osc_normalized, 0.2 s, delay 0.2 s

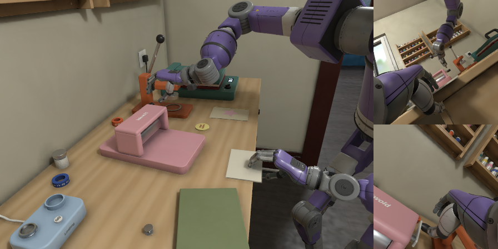R 511 -537 902, 35 -45 -82, 51 -65 57, 36, tips 15 21 124, 21 73 125, 4 72 125, -12 73 122. L 352 -144 754, 42 -70 -57, -29 49 -82, 36, tips 15 -20 124, 21 -71 125, 4 -71 125, -12 -75 122. Camera 839 311 1248, -42 -78 -47, -87 49 -4

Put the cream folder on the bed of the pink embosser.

[0.000, 0.000, 0.000, 0.000, 0.000, 0.000, 0.23, 0.000, 0.000, 0.000, 0.000, 0.000, 0.000, 0.000, 0.000, 0.000, 0.000, 0.000, 0.000, 0.004, -0.005, 0.014, 0.004, 0.005, 0.003, 0.20, 0.000, 0.000, 0.000, -0.002, -0.015, 0.007, 0.000, -0.013, 0.002, 0.000, 0.000, 0.000]
